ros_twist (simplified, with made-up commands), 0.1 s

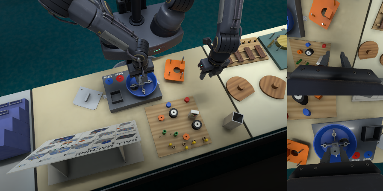R 342 -77 119, 0 0 -100, 1 -100 0, 28. L 445 207 183, 0 0 -100, -1 100 0, 35. Base. Camera 781 -185 913, -40 11 -91, 27 96 0

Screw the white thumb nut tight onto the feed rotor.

right_twist: {linear: {x: 0.000, y: 0.000, z: -0.040}, angular: {x: 0.00, y: 0.00, z: 0.00}}
right_gripper: {position: 0.000}
left_twist: {linear: {x: 0.000, y: 0.000, z: 0.000}, angular: {x: 0.00, y: 0.00, z: 0.00}}
left_gripper: {position: 0.035}
cmd_vel: {linear: {x: 0.000, y: 0.000}, angular: {z: 0.00}}
